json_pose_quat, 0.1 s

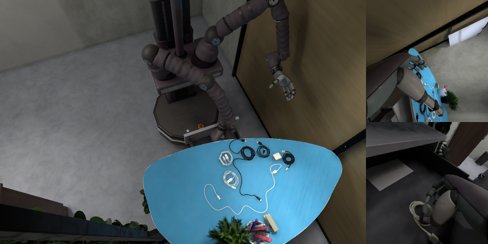R 508 97 478, 25 12 -96, 29 -96 -4, 0, tips 17 31 122, 18 46 124, 7 38 66, -9 37 57, -23 36 52. L 495 430 971, 73 -68 8, -67 -69 27, 114, tips 15 24 137, 21 -109 141, 4 -109 141, -13 -110 136, -28 -111 118. Camera 1048 -274 2103, -45 10 -89, 32 95 -6
{"right": {"position": [0.508, 0.097, 0.478], "rotation": [0.042, -0.980, -0.141, -0.133], "gripper": 0.000, "thumb": [0.017, 0.031, 0.122], "index": [0.018, 0.046, 0.124], "middle": [0.007, 0.038, 0.066], "ring": [-0.009, 0.037, 0.057], "little": [-0.023, 0.036, 0.052]}, "left": {"position": [0.495, 0.430, 0.971], "rotation": [0.360, 0.660, -0.161, 0.639], "gripper": 0.114, "thumb": [0.015, 0.024, 0.137], "index": [0.021, -0.109, 0.141], "middle": [0.004, -0.109, 0.141], "ring": [-0.013, -0.110, 0.136], "little": [-0.028, -0.111, 0.118]}}

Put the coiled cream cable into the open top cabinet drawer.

{"right": {"position": [0.508, 0.099, 0.473], "rotation": [0.044, -0.980, -0.142, -0.134], "thumb": [0.017, 0.037, 0.119], "index": [0.019, 0.041, 0.119], "middle": [0.007, 0.037, 0.068], "ring": [-0.009, 0.036, 0.059]}, "left": {"position": [0.495, 0.431, 0.971], "rotation": [0.360, 0.660, -0.162, 0.640]}}
